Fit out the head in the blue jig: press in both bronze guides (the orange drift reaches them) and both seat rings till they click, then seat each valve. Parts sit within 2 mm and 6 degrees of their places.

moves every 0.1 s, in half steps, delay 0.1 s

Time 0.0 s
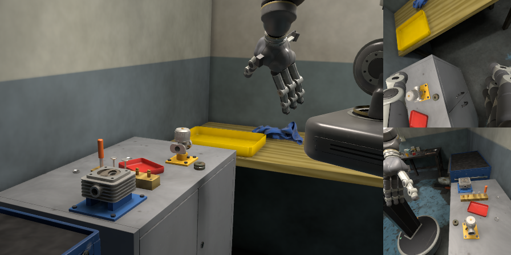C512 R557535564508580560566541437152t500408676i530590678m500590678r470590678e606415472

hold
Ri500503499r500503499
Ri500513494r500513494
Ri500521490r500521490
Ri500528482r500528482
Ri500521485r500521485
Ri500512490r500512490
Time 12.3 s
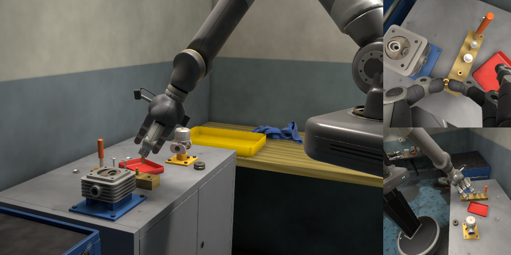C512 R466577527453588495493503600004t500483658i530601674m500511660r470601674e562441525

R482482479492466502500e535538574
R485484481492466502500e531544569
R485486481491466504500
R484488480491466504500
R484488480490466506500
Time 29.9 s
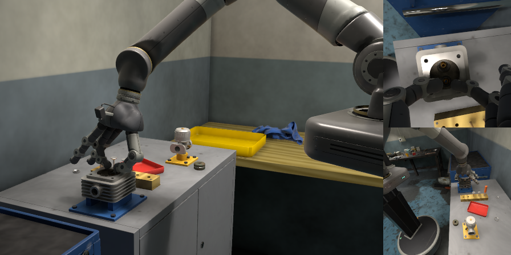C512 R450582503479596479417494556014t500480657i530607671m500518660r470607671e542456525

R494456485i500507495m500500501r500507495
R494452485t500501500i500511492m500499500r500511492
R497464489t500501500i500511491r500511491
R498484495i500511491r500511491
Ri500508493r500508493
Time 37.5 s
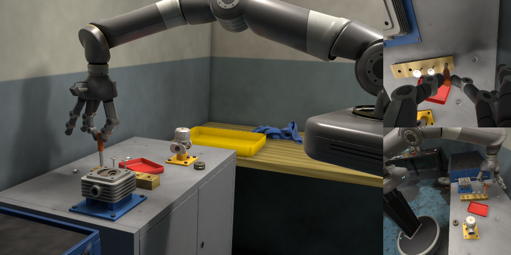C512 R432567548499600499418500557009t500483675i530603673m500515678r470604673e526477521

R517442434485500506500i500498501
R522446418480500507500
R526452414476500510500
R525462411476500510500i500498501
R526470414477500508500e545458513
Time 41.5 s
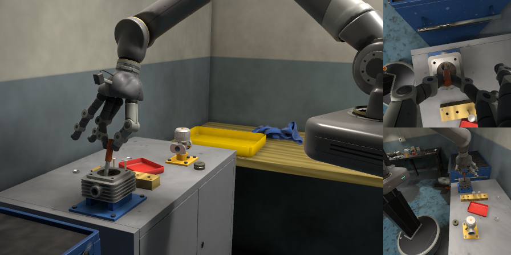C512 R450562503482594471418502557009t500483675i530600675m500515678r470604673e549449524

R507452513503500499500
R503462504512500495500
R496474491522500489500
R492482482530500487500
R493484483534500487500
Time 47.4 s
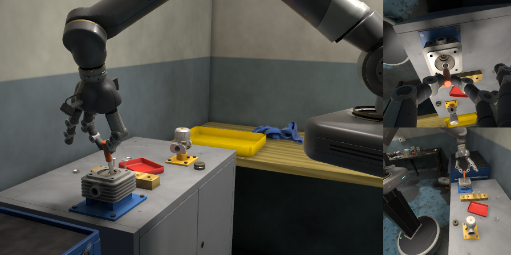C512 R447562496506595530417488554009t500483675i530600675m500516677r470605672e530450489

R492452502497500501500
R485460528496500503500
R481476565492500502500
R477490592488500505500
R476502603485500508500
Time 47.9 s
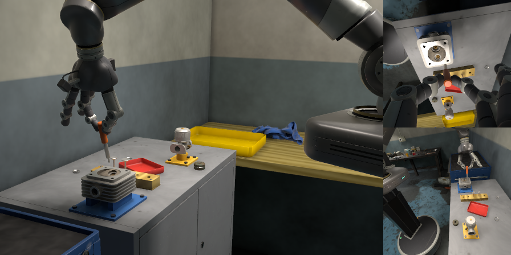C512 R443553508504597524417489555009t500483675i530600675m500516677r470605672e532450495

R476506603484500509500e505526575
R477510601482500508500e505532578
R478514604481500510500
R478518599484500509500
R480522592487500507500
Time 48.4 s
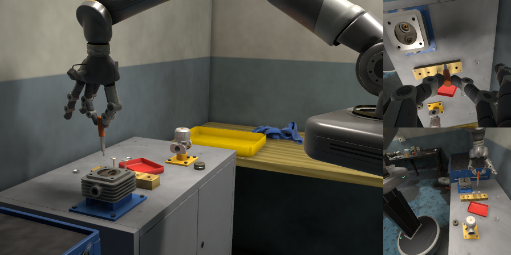C512 R436556536496600508418493556009t500483675i530600675m500516677r470605672e532460514

R484522571490500506500
R488522551
R494516531498500504500
R496512516
R498508508
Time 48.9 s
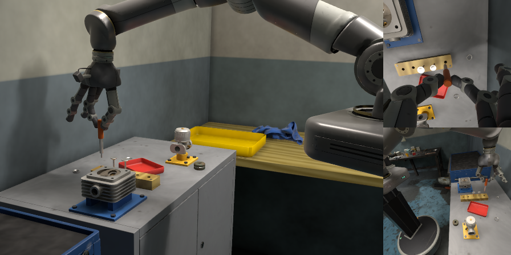C512 R433562549493600502418493557009t500483675i530600675m500516677r470605672e530469521

R501506503
hold
hold
hold
R500500500
R500502500
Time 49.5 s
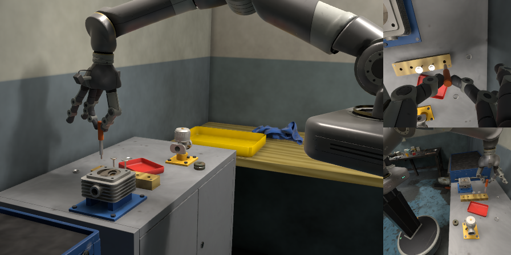C512 R433563549493600502418493557009t500483675i530600675m500516677r470605672e530470522

R502516501499500502500
R504532502
R504538502497500501500
R500536500
R501530498
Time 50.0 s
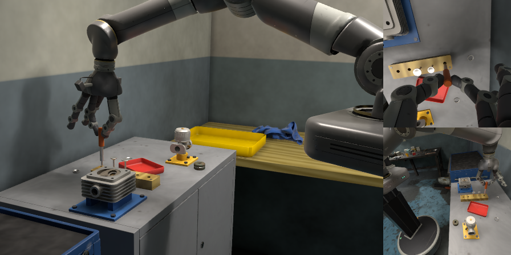C512 R433570549492600501418493557009t500483675i530600675m500516677r470605672e529473523

R501524498
R502518501
R502516501
R500510500
R500506500
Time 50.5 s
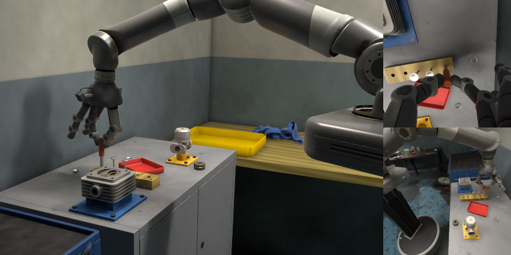C512 R433576549492600501418493557009t500483675i530600675m500516677r470605672e529475524

hold
hold
hold
Rt500513495m500480491r500505497
Rt500494505i500507496m500496501r500509494
Rt500463510i500514491m500534508
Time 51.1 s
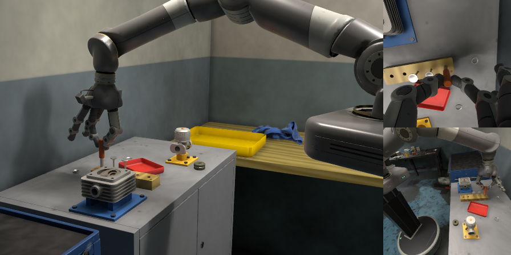C512 R433576549492600501418493557011t500482676i530600674m500516678r470609670e529475524

Rt500435504i500520486m500556506r500513490
Rt500436499i500519486m500560502r500508493
Rt500453493i500514489m500540496r500506495
Rm500528493r500507494
Rt500487495
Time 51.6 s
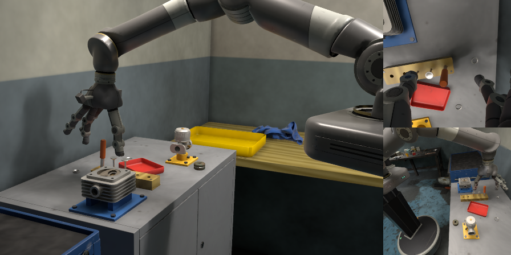C512 R433576549492600501418493557136t500417680i530623658m500576683r470619662e529475524

Rt500492496
R500490500t500504498m500495498
R500470500t500509499m500490499
R503464511501508503500t500511499m500490499
R511478533501518503500t500510499m500490499
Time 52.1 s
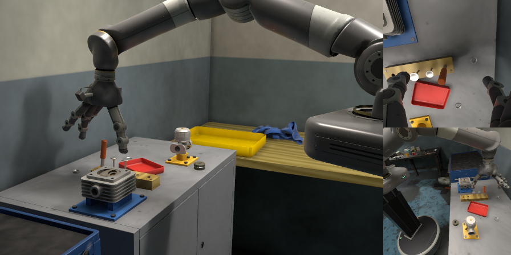C512 R433572550492600501419493557140t500416676i530625657m500580678r470625657e530472524

R515494552501528503500t500508500m500488500
R513508555500532504500t500507500m500488500
R514514551500534504500t500506500m500488500
R515514544500534504500t500506500m500488500e511506517
R510514540502534505500t500507500m500488500e512504516
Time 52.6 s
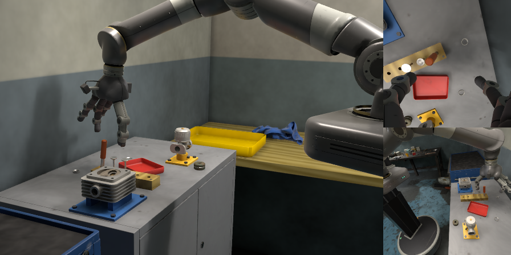C512 R437572563489599504439490578113t500427676i530625657m500564678r470625657e533473528

R509514537501534507500t500508499m500488500
R509514534501534507500t500509500m500488500
R510514533501534507500t500509500m500488495
R511514531501534507500t500509500m500488490
R511514531499534506500t500510500m500487483
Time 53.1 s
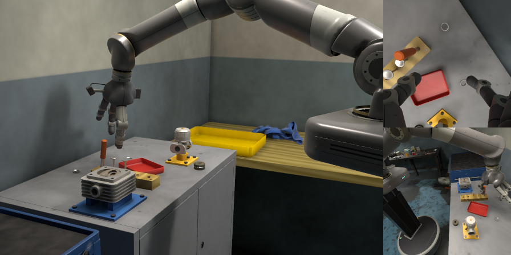C512 R439577573485598509469487594084t500438676i530625657m500545676r470625657e535473530

R509514530499534506500t500510500m500489487
R508516532500534509500t500510500m500489492
R508516532500534509500t500511493m500495497
R511516533498534508500t500512489
R510520535498534508500t500512485m500496499
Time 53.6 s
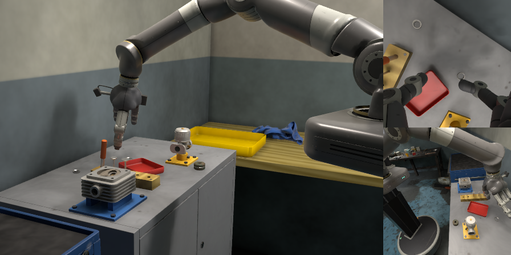C512 R442581582482597513503487599054t500453674i530625657m500530660r470625657e535474532

R511524538498534508500t500513486m500497500
R512530541498532508500t500510491
R514534546500530509500t500508495
R510542540500526509500t500503501
R506550526499520506500t500496505i500498502m500494498r500498501
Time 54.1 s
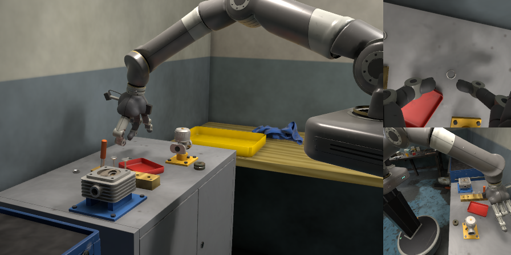C512 R445589593479596517534491593035t500469657i530625657m500527660r470625657e535480536

R504552514500512504500t500501501i500501500m500499500r500499500
R501546503t500503499r500500499
R502534501m500503501
R500524500
R500516500500500500500m500501500r500501500
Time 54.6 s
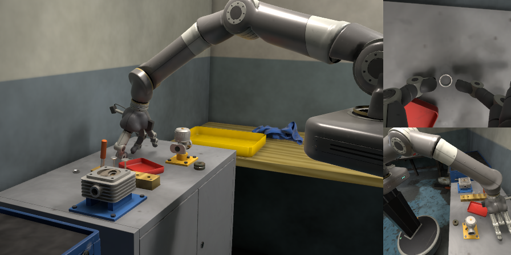C512 R446601596478596518542492591032t500470658i530625657m500526660r470624657e534487537

R500510500r500500501
Rr500500501
hold
R500500500
hold
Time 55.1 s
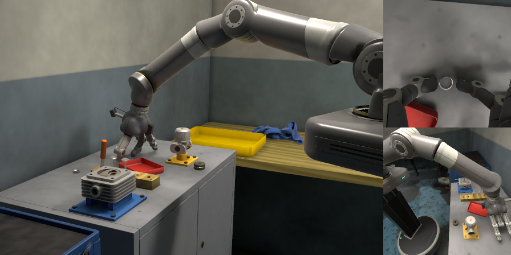C512 R446603596478596518542492591032t500471658i530624657m500526660r470624658e533488537

hold
Rt500505500m500495500r500501499
hold
Rm500495500
Rt500503500m500495500
Rt500503500m500495500
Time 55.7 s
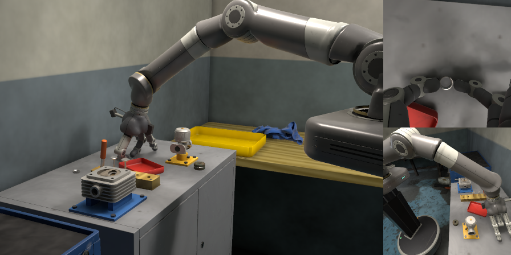C512 R446603596478596518542492591022t500476658i530624657m500521660r470623658e533488537

Rt500503500m500495500
Rt500503500m500495500
Rt500500499i500499500m500498499r500501499
Rt500502498i500497503m500495497r500498502
Ri500492506m500494496r500493506
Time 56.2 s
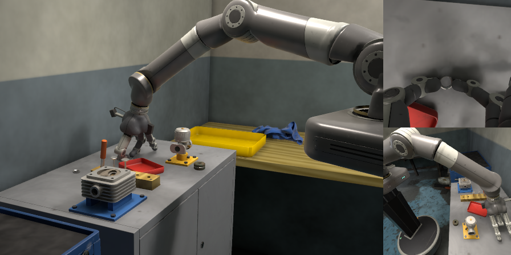C512 R446603596478596518542492591019t500476658i530621660m500518660r470622659e533488537

Rt500504498i500491507m500493497r500490508
Ri500492506r500490508
Ri500492506r500492506
Ri500492505
Ri500492505r500494504
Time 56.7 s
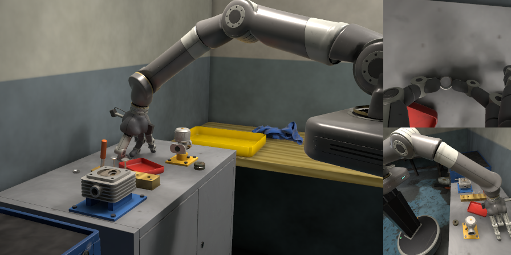C512 R446603596478596519542492590018t500476658i530610669m500518660r470614666e533488537

R500492496500498500500i500493504
R501476489497496501500i500493504
R502456471496490500500i500494503r500495503e519460503
R503442449496482498500i500495502r500495503
R502436428496476500500
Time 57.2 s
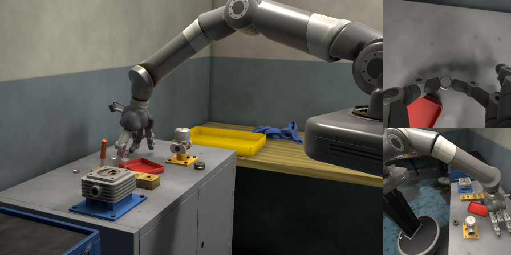C512 R446594590477596515534493594018t500476658i530600674m500518660r470607671e536479536

R502436417494472499500i500496502r500495503
R504438418492468498500
R504444422490466497500
R503452424489464499500
R502458428490464501500
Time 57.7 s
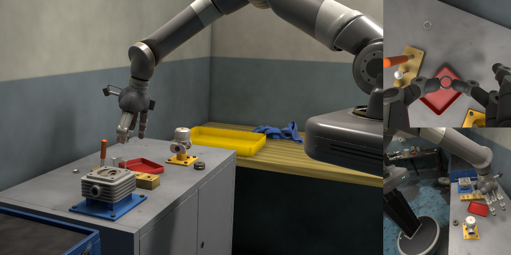C512 R447578567475597502504499600018t500476658i530596676m500518660r470602673e544463533

R502460433490464501500
R502462437491464504500
R501468439491466504500
R501470439491466504500e523496517
R502470437490464506500e524498520
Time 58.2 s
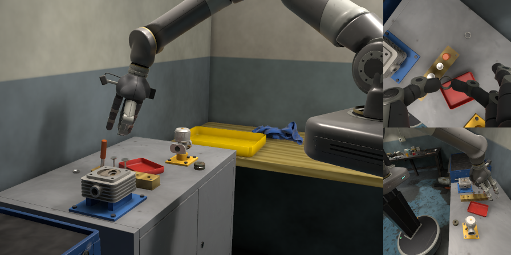C512 R447568548474595486470505595018t500476658i530596676m500518660r470602673e551458535

R503474440489466508500
R502474437491466509500
R500476432493466510500
R501478428492466511500
R503482424492466511500
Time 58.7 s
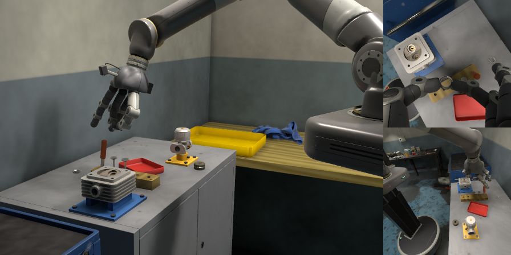C512 R448561529472591470440508579018t500476658i530596676m500518660r470602673e556456538

R504488418492468511500
R502496408491468513500
R500516407492470514500
R500540416495474513500
R500556434494478511500
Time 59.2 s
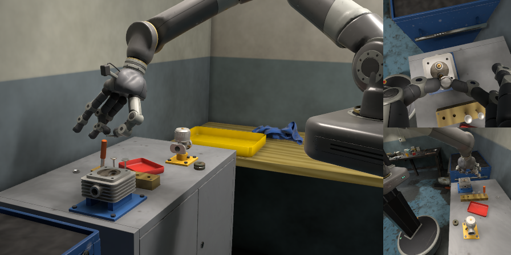C512 R448564505472586457418503558018t500476658i530596676m500518660r470602673e555460540

R499558461495484509500
R501548482496490507500e490544522
R501532494498494504500e496532516
R501520498499496502500
R498512499
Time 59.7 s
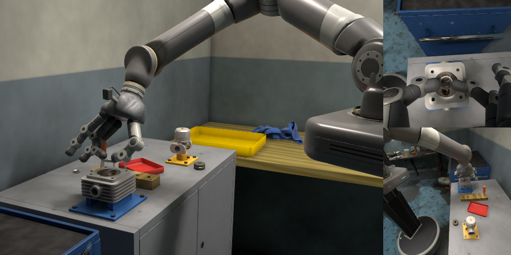C512 R448575499473583451413500549018t500476658i530596676m500518660r470602673e552470545

R500506500
hold
hold
hold
hold
R498506499495500504500
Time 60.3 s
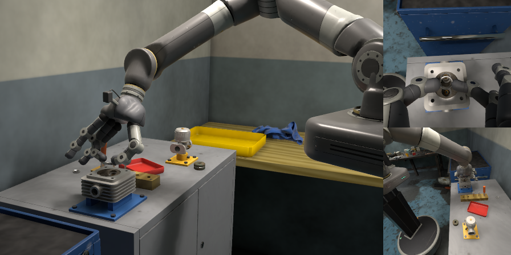C512 R448576498473583451413500549018t500476658i530596676m500518660r470602673e552470545

R499510497490500506500
R499516497483500507500
R496518495480500507500
R497516496485500508500
R497512496487500507500
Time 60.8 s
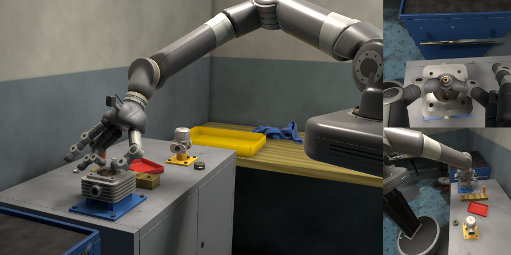C512 R447579497469575441413501549018t500476658i530596676m500518660r470602673e555482553

R499510497
R501508498497500501500
R501506498497500501500
R500506500
hold
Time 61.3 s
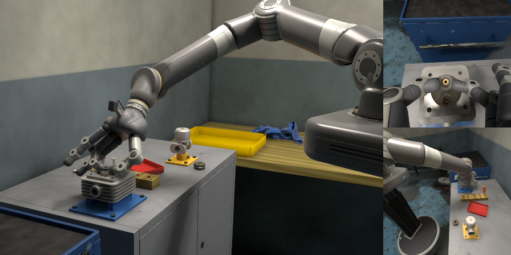C512 R447582497467571437412502548018t500476658i530596676m500518660r470602673e556487555

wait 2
Rt500502499m500496498
Rt500499500m500499500
Rt500498500m500502500
Rt500497500m500503500
Rt500496500m500504500
